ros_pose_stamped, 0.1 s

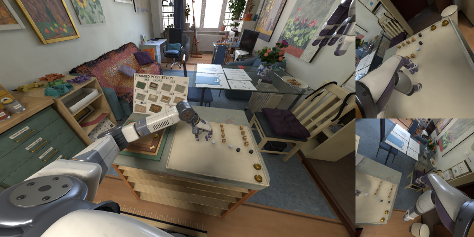R 591 -161 543, 0 0 -100, 100 0 0, 96, tips 15 -12 123, 21 106 124, 4 106 125, -13 107 122, -28 104 102. L 562 88 88, -1 0 -100, -60 80 1, 36, tips 15 -21 124, 24 -72 126, 7 -73 125, -10 -40 66, -22 -39 60. Base. Head 25 41. Camera 127 35 599, 68 32 -66, 42 -91 0
right_pose: {position: {x: 0.5913, y: -0.1608, z: 0.5429}, orientation: {x: -0.707, y: -0.707, z: 0.000, w: 0.000}}
right_gripper: {position: 0.0960}
right_thumb: {thumb_x: 0.0149, thumb_y: -0.0120, thumb_z: 0.1231}
right_index: {index_x: 0.0211, index_y: 0.1056, index_z: 0.1242}
right_middle: {middle_x: 0.0040, middle_y: 0.1063, middle_z: 0.1253}
right_ring: {ring_x: -0.0125, ring_y: 0.1067, ring_z: 0.1216}
right_little: {little_x: -0.0281, little_y: 0.1044, little_z: 0.1022}
left_pose: {position: {x: 0.5616, y: 0.0876, z: 0.0880}, orientation: {x: 0.314, y: -0.949, z: -0.003, w: 0.003}}
left_gripper: {position: 0.0360}
left_thumb: {thumb_x: 0.0150, thumb_y: -0.0214, thumb_z: 0.1244}
left_index: {index_x: 0.0237, index_y: -0.0722, index_z: 0.1257}
left_middle: {middle_x: 0.0068, middle_y: -0.0726, middle_z: 0.1253}
left_ring: {ring_x: -0.0099, ring_y: -0.0398, ring_z: 0.0658}
left_little: {little_x: -0.0215, little_y: -0.0391, little_z: 0.0597}
base: {forward: 0.0000, left: 0.0000, turn_left: 0.000}
head: {pan: 0.433, tilt: 0.720}

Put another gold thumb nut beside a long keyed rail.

right_pose: {position: {x: 0.5909, y: -0.1608, z: 0.5431}, orientation: {x: -0.707, y: -0.707, z: 0.000, w: 0.000}}
left_pose: {position: {x: 0.5636, y: 0.0167, z: 0.0880}, orientation: {x: 0.305, y: -0.952, z: 0.001, w: 0.002}}
left_gripper: {position: 0.0362}
left_thumb: {thumb_x: 0.0151, thumb_y: -0.0212, thumb_z: 0.1244}
left_index: {index_x: 0.0238, index_y: -0.0719, index_z: 0.1258}
left_ring: {ring_x: -0.0099, ring_y: -0.0398, ring_z: 0.0653}
left_little: {little_x: -0.0213, little_y: -0.0391, little_z: 0.0597}
